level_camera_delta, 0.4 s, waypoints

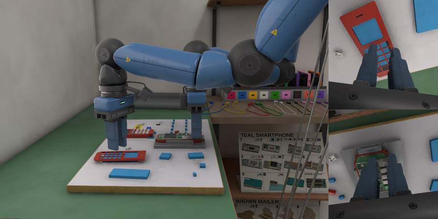R 86 265 847, 0 100 0, -8 0 -100, 17. L -126 254 738, 0 100 0, -56 0 -83, 20. Base. Camera 322, -1 22 97, 100 3 0

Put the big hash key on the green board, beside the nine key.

R473489551500457500505 L508505574 B500500500
